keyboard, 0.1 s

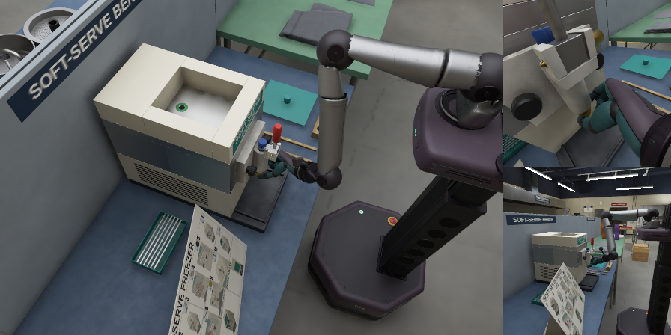R 74 1018 662, -78 63 -9, -14 -4 99, 14, tips 15 26 124, 15 65 125, 6 45 63, -10 43 56, -22 41 51. Base. Camera 1188, 3 83 55, 100 -4 0

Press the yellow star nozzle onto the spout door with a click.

> r2 x14 thumb 0 4 -2 index 1 -2 -1
